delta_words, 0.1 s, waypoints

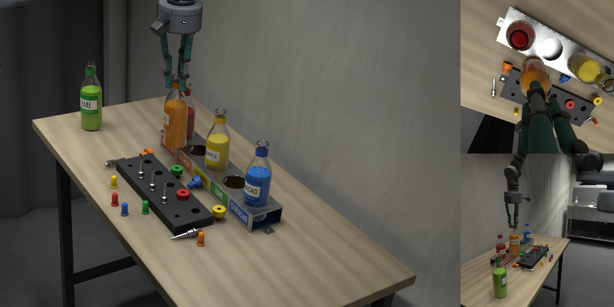R -72 648 1479, 0 100 0, 98 -1 21, 25. Camera 883, 4 49 87, 100 -9 0

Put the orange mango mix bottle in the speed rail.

R right 17 up 2 near 3 ccw 16 close 10
